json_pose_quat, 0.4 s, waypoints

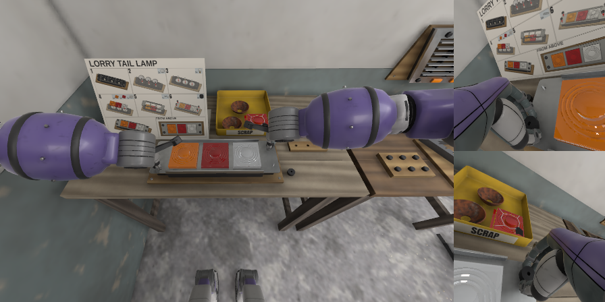R 469 -157 57, 0 1 -100, 90 -43 -1, 19, tips 15 30 124, 23 64 125, 6 63 124, -10 40 62. L 388 236 57, -1 0 -100, -76 -65 1, 19, tips 18 -29 124, 24 -62 125, 6 -63 124, -10 -41 62. Base. Head 0 54. Camera 109 0 515, 58 0 -81, 0 -100 0
{"right": {"position": [0.469, -0.157, 0.057], "rotation": [0.006, -0.844, -0.536, -0.002], "gripper": 0.019, "thumb": [0.015, 0.030, 0.124], "index": [0.023, 0.064, 0.125], "middle": [0.006, 0.063, 0.124], "ring": [-0.010, 0.040, 0.062]}, "left": {"position": [0.388, 0.236, 0.057], "rotation": [0.002, 0.908, -0.419, -0.003], "gripper": 0.019, "thumb": [0.018, -0.029, 0.124], "index": [0.024, -0.062, 0.125], "middle": [0.006, -0.063, 0.124], "ring": [-0.010, -0.041, 0.062]}, "base": [0.000, 0.000, 0.000], "head": [-0.001, 0.948]}

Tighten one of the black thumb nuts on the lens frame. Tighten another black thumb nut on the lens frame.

{"right": {"rotation": [0.003, -0.991, -0.134, 0.001], "gripper": 0.003, "thumb": [0.017, 0.050, 0.117], "index": [0.022, 0.053, 0.122], "middle": [0.006, 0.055, 0.121], "ring": [-0.010, 0.041, 0.058]}, "left": {"position": [0.388, 0.238, 0.058], "rotation": [0.004, 0.628, -0.778, 0.000], "gripper": 0.003, "thumb": [0.017, -0.051, 0.117], "index": [0.022, -0.052, 0.122], "middle": [0.006, -0.055, 0.121], "ring": [-0.010, -0.042, 0.057]}, "head": [-0.001, 0.946]}
